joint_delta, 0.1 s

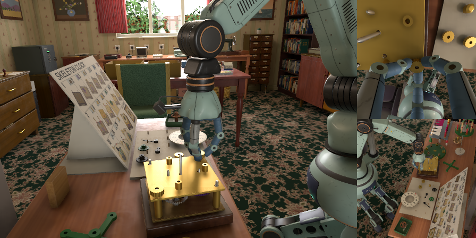R joints -42 14 105 -9 54 137, 332 302 91, 0 0 -100, 0 -100 0, 19, tips 0 -17 146, 17 7 146, -12 11 146. Torso joints 143. Base. Camera 200 816 360, 32 -89 -33, -94 -33 -2

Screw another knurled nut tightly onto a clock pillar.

R500500500500500505485t500514493i478497490m512481490 B500500500
